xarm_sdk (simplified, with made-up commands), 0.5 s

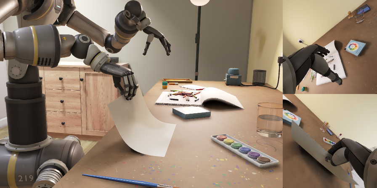R 480 -379 871, 25 -6 -97, 94 -24 25, 0, tips 13 34 103, 17 45 105, 3 46 105, -11 42 103, -23 43 92. L 596 -37 985, 0 0 -100, -100 0 0, 81, tips 13 10 103, 18 -89 104, 3 -90 105, -11 -90 102, -24 -88 86. Camera 481 -1168 1031, 5 98 -19, 100 -5 1
right.set_servo_cartesian([479.5, -378.8, 870.6, 165.2, 0.0, 75.7])
right.set_gripper_position(0)
right.move_thumb(12.8, 34.3, 103.1)
right.move_index(17.1, 45.3, 104.6)
right.move_middle(3.3, 45.8, 104.6)
right.move_ring(-10.6, 42.2, 102.6)
right.move_little(-23.3, 43.3, 92.0)
left.set_servo_cartesian([596.5, -37.3, 984.9, 180.0, -0.1, -90.1])
left.set_gripper_position(850)
left.move_thumb(12.6, 10.3, 103.3)
left.move_index(17.7, -89.0, 104.3)
left.move_middle(3.4, -89.5, 105.2)
left.move_ring(-10.5, -90.1, 102.1)
left.move_little(-23.6, -87.9, 85.7)

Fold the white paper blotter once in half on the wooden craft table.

right.set_servo_cartesian([519.7, -390.7, 887.0, 185.9, 0.1, 75.4])
right.move_thumb(13.6, 36.3, 102.4)
right.move_index(17.0, 43.7, 104.1)
right.move_middle(3.3, 45.7, 104.6)
right.move_ring(-10.5, 42.8, 102.5)
left.set_servo_cartesian([596.1, -37.2, 985.0, 180.0, -0.1, -90.1])
